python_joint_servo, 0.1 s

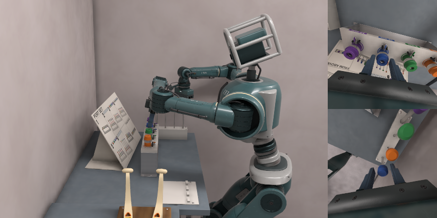R joints 107 75 -103 113 -84 92 -17, 393 -352 935, -1 0 -100, 82 -57 -1, 43. L joints 95 -1 -91 74 -97 90 -89, 497 -73 934, 20 5 -98, -27 96 -1, 40. Torso joints 333. Base. Camera -24 1522 1525, 26 -92 -29, -96 -28 2
right.servo_j([1.873, 1.302, -1.801, 1.980, -1.470, 1.604, -0.297])
right.gripper.move(0.043)
left.servo_j([1.655, -0.023, -1.586, 1.289, -1.695, 1.571, -1.551])
left.gripper.move(0.040)
torso.move(0.333)
base.move(0.000, 0.000, 0.000)

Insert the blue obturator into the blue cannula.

right.servo_j([1.885, 1.301, -1.821, 1.981, -1.470, 1.596, -0.297])
right.gripper.move(0.016)
left.servo_j([1.652, -0.023, -1.589, 1.291, -1.698, 1.567, -1.550])
torso.move(0.335)
